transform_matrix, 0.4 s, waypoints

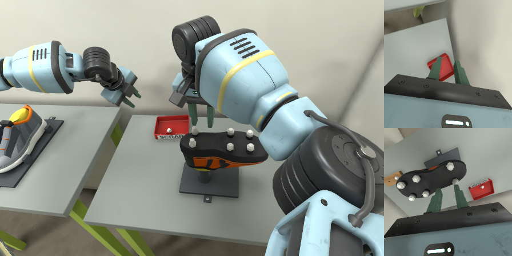R 498 42 242, 0 0 -100, -31 95 0, 30. L 544 360 153, 41 9 -91, 91 -3 41, 30. Base. Camera 168 -192 638, 54 44 -72, 56 -82 -9
right matrix: -0.950 -0.312 0.003 0.498 -0.312 0.950 0.003 0.042 -0.004 0.001 -1.000 0.242; gripper: 0.030
left matrix: -0.006 0.910 0.415 0.544 0.996 -0.034 0.087 0.360 0.093 0.414 -0.906 0.153; gripper: 0.030
base: 0.000 0.000 0.000

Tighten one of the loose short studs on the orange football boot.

right matrix: -0.400 -0.916 0.007 0.510 -0.916 0.400 -0.001 0.020 -0.002 -0.007 -1.000 0.241
left matrix: -0.006 0.910 0.414 0.544 0.996 -0.033 0.087 0.360 0.093 0.413 -0.906 0.153
